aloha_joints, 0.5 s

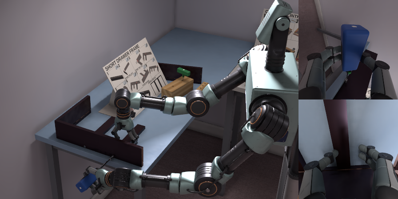R joints 47 -12 51 -9 -100 -152, 625 -123 31, -2 -2 -100, -94 34 1, 50, tips 0 -34 145, 12 33 147, -12 34 146. L joints 28 -1 60 41 -45 136, 724 116 6, 70 -48 -53, 52 -17 84, 35, tips 0 31 147, 12 -22 143, -12 -21 143. Torso joints 736. Base. Camera 264 1552 1270, 13 -85 -51, -99 -15 0
[0.494, -0.022, 1.054, 0.718, -0.780, 2.380, 0.28, 0.000, 0.031, 0.147, 0.012, -0.022, 0.143, -0.012, -0.021, 0.143, 0.819, -0.216, 0.898, -0.161, -1.751, -2.661, 0.40, 0.000, -0.034, 0.145, 0.012, 0.033, 0.147, -0.012, 0.034, 0.146, 0.736, 0.000, 0.000, 0.000]

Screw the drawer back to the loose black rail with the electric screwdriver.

[0.499, -0.029, 1.040, 0.734, -0.769, 2.364, 0.16, 0.000, -0.012, 0.127, 0.012, 0.009, 0.128, -0.012, 0.010, 0.128, 0.869, -0.197, 0.716, -0.111, -1.708, -2.656, 0.43, 0.000, -0.038, 0.147, 0.012, 0.034, 0.147, -0.012, 0.034, 0.147, 0.734, 0.000, 0.000, 0.000]
